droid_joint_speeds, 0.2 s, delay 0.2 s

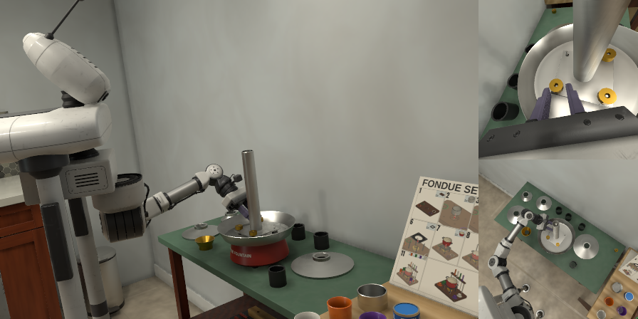R joints -98 72 73 83 69 82 63, 662 386 121, 52 -51 -69, -71 -71 -1, 30. Torso joints 565. Base. Camera 343 -1229 652, 17 97 -19, 97 -20 -11

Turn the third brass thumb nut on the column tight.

[0.11, 0.03, -0.02, -0.18, -0.02, 0.02, 0.07, 0.73, 0.000, 0.000, 0.000, 0.00]
